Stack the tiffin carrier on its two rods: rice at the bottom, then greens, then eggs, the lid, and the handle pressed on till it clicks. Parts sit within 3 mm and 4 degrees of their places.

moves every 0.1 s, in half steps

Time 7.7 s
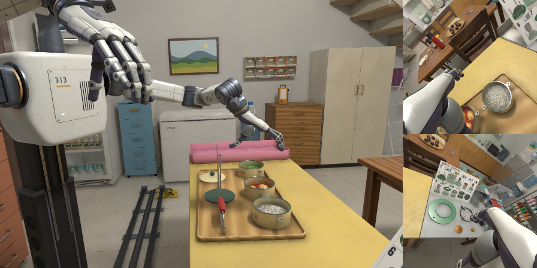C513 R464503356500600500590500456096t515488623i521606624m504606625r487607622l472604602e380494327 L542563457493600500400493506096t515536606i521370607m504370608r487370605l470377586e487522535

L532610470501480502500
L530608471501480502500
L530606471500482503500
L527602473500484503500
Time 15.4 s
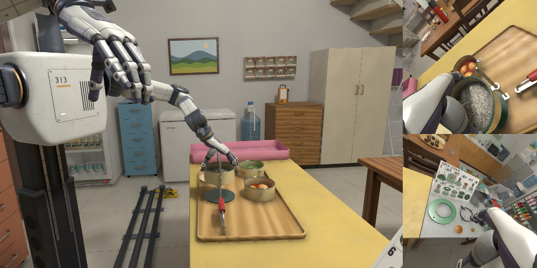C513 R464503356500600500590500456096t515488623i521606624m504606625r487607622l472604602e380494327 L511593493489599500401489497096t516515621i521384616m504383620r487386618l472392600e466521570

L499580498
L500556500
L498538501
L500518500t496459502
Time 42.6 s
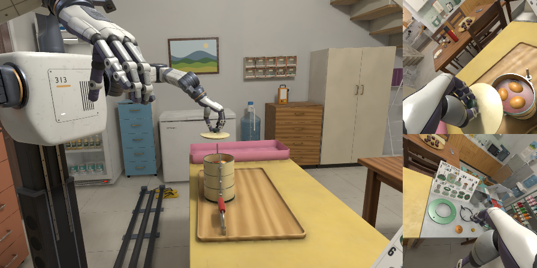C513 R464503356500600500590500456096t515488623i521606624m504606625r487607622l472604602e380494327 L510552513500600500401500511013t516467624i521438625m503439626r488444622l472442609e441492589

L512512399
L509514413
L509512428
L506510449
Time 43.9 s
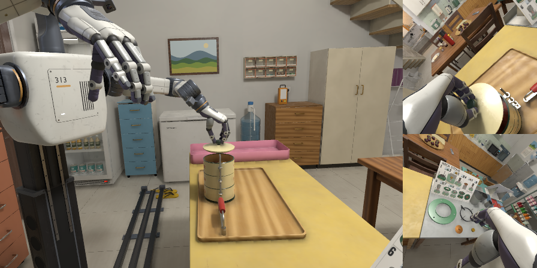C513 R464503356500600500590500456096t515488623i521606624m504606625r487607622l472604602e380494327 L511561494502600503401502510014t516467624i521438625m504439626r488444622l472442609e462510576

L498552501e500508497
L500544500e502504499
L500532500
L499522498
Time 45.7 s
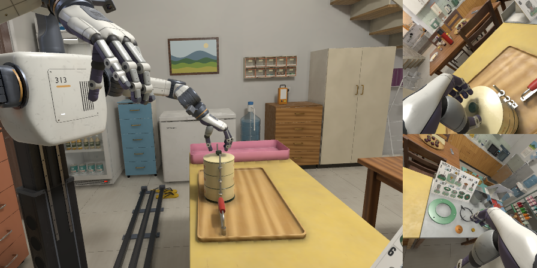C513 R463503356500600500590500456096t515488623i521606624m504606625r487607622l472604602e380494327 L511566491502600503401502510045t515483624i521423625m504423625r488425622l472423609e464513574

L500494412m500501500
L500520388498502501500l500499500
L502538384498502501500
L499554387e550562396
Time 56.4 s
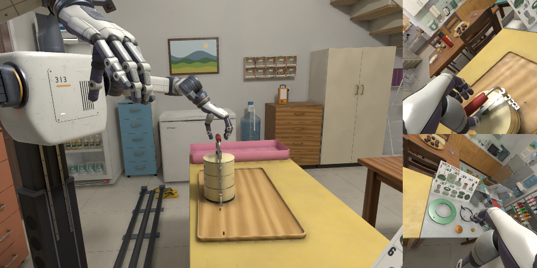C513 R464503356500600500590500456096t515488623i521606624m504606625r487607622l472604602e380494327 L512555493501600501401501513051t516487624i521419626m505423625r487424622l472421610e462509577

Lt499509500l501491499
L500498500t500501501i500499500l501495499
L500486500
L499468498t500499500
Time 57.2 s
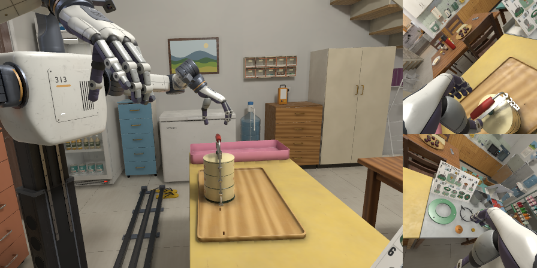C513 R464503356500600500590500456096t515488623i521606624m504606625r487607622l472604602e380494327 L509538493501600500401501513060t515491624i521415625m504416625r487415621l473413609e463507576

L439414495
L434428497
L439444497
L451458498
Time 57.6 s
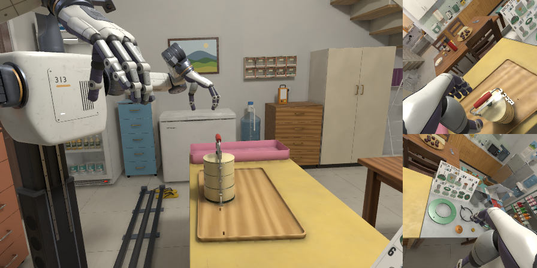C513 R463503356500600500590500456096t515488623i521606624m504606625r487607622l472604602e380494327 L497525493502600500401501513060t515491624i521415625m504416625r487415621l473413609e465504575

L472476498
L489492499
hold
hold
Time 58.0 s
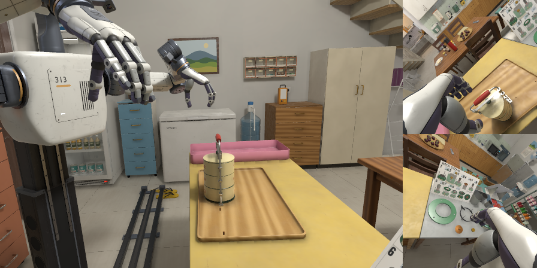C513 R464503356500600500590500456096t515488623i521606624m504606625r487607622l472604602e380494327 L494523492501600501401501513060t515491624i521415625m504416625r487415621l473413609e466504574

hold
hold
hold
hold
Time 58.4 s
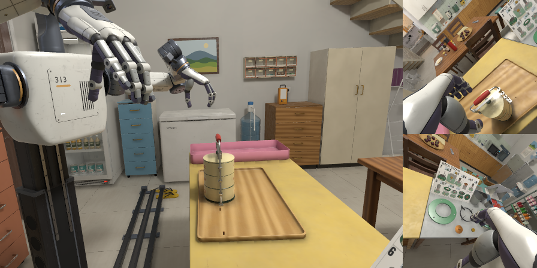C513 R464503356500600500590500456096t515488623i521606624m504606625r487607622l472604602e380494327 L494523492501600501401501513060t515491624i521415625m504416625r487415621l473413609e466504574

L500500500
hold
hold
hold
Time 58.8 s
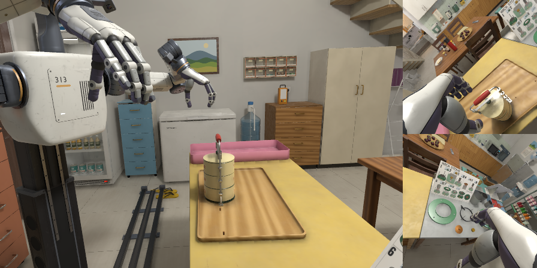C513 R464503356500600500590500456096t515488623i521606624m504606625r487607622l472604602e380494327 L494523492501600501401501513060t515491624i521415625m504416625r487415621l473413609e466504574

done
